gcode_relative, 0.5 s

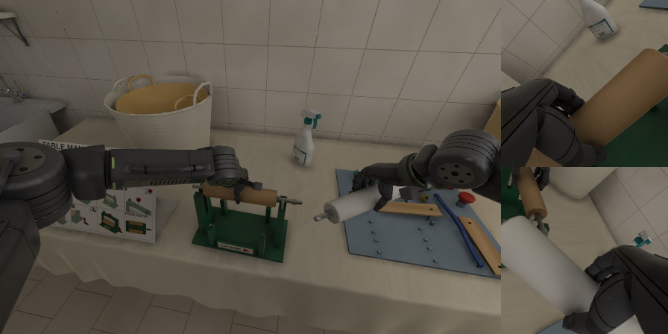R 467 -299 282, 0 0 -100, 93 36 0, 40, tips 12 12 105, 17 64 105, 3 65 106, -11 65 102, -24 64 92. L 591 -13 193, 1 2 -100, -96 30 0, 40, tips 13 -12 105, 18 -65 105, 4 -65 105, -10 -66 102, -23 -65 92. Base. Camera 141 -9 659, 77 -6 -63, -7 -100 0

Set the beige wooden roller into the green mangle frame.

T1 G91 G1 X0.0 Y0.0 Z0.0 A0.0 B0.0 C0.0 S25.5
T2 G91 G1 X1.2 Y-0.2 Z-17.9 A-0.4 B0.2 C-0.6 S25.2
